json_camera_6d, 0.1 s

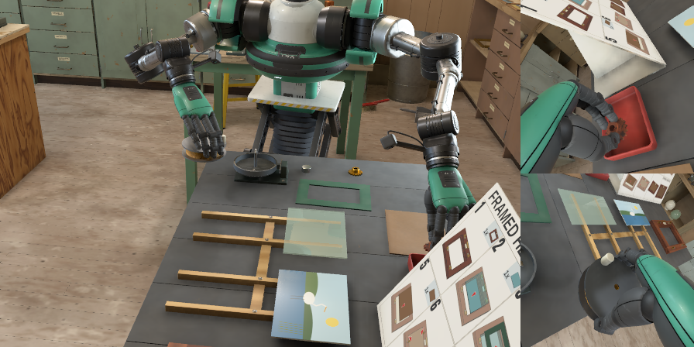R -138 -73 1266, -4 88 48, 56 42 -72, 92, tips 9 19 127, 21 126 111, 3 126 114, -13 123 111, -29 118 91. L 333 127 1028, -3 94 35, -7 -35 93, 11, tips 15 -33 124, 24 -61 126, 6 -58 125, -10 -42 56, -22 -42 51. Base. Camera 644, 3 -89 -45
{"right": {"position": [-0.138, -0.073, 1.266], "rotation": [0.829, -0.233, 0.508, 0.557, 0.416, -0.718], "gripper": 0.092, "thumb": [0.009, 0.019, 0.127], "index": [0.021, 0.126, 0.111], "middle": [0.003, 0.126, 0.114], "ring": [-0.013, 0.123, 0.111], "little": [-0.029, 0.118, 0.091]}, "left": {"position": [0.333, 0.127, 1.028], "rotation": [-0.997, -0.003, -0.074, -0.069, -0.352, 0.933], "gripper": 0.011, "thumb": [0.015, -0.033, 0.124], "index": [0.024, -0.061, 0.126], "middle": [0.006, -0.058, 0.125], "ring": [-0.010, -0.042, 0.056], "little": [-0.022, -0.042, 0.051]}, "base": [0.000, 0.000, 0.000]}

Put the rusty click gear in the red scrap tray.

{"right": {"position": [-0.138, -0.074, 1.265], "rotation": [0.829, -0.233, 0.508, 0.557, 0.415, -0.719], "gripper": 0.077, "thumb": [0.010, 0.035, 0.125], "index": [0.021, 0.120, 0.115], "middle": [0.004, 0.122, 0.116], "ring": [-0.013, 0.122, 0.111], "little": [-0.029, 0.118, 0.091]}, "left": {"position": [0.340, 0.150, 1.022], "rotation": [-0.998, -0.006, -0.069, -0.063, -0.332, 0.941], "gripper": 0.000, "thumb": [0.016, -0.045, 0.120], "index": [0.023, -0.053, 0.122], "middle": [0.005, -0.054, 0.122], "ring": [-0.011, -0.042, 0.057], "little": [-0.021, -0.041, 0.052]}, "base": [0.000, 0.000, 0.000]}
